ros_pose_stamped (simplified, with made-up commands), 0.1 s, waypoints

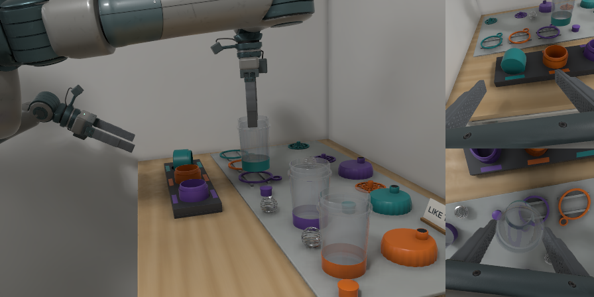R 536 -490 199, 0 -1 -100, 97 23 0, 85. L 528 -105 131, 43 -75 -50, -87 -50 0, 128. Base. Camera -547 -785 427, 91 32 -26, 32 -95 -7
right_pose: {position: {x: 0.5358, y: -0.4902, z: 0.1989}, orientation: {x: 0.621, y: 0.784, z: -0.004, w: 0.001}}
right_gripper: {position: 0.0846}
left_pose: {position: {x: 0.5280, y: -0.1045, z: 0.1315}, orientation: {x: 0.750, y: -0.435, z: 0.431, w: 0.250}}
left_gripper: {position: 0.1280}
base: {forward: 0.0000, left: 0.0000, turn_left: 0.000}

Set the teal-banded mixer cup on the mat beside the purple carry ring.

right_pose: {position: {x: 0.5612, y: -0.4107, z: 0.2100}, orientation: {x: 0.354, y: 0.935, z: 0.001, w: 0.000}}
right_gripper: {position: 0.0746}
left_pose: {position: {x: 0.5281, y: -0.1049, z: 0.1314}, orientation: {x: 0.750, y: -0.435, z: 0.432, w: 0.250}}
base: {forward: 0.0000, left: 0.0001, turn_left: 0.000}
